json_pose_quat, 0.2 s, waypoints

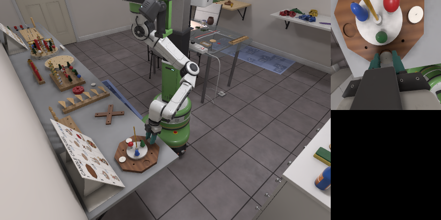R 663 277 820, 24 -9 -97, -35 -94 0, 36. Base. Camera 1267 751 1718, -64 -39 -66, -53 85 1
{"arm": {"position": [0.663, 0.277, 0.820], "rotation": [0.025, 0.976, -0.177, 0.128], "gripper": 0.036}, "base": [0.000, 0.000, 0.000]}

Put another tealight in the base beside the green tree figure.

{"arm": {"position": [0.664, 0.278, 0.812], "rotation": [0.024, 0.976, -0.177, 0.128], "gripper": 0.000}}
